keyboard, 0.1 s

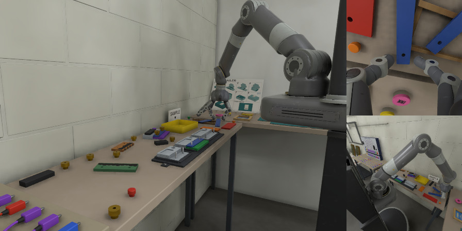R 288 249 1446, 0 99 11, -97 -3 23, 36, tips 0 -31 176, 30 124 158, 0 28 178, -30 125 157. Base. Camera 1085, 0 17 99, 100 -1 0

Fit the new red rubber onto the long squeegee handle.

> f2
